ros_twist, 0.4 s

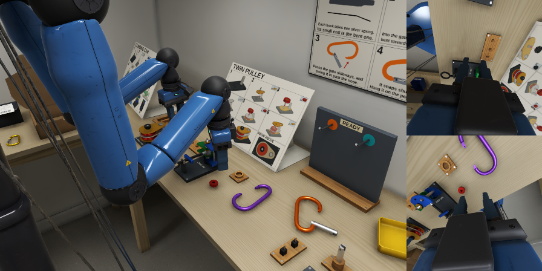R 417 -164 136, 7 1 -100, -51 -86 -4, 39. L 466 127 147, 6 -1 -100, 99 -9 6, 27. Base. Camera -83 -731 652, 53 69 -49, 78 -63 -4

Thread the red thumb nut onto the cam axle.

right_twist: {linear: {x: 0.013, y: 0.042, z: -0.017}, angular: {x: -0.08, y: 0.05, z: 1.18}}
right_gripper: {position: 0.039}
left_twist: {linear: {x: -0.042, y: 0.159, z: -0.001}, angular: {x: -0.01, y: -0.09, z: 0.00}}
left_gripper: {position: 0.027}
cmd_vel: {linear: {x: 0.000, y: 0.000}, angular: {z: 0.000}}
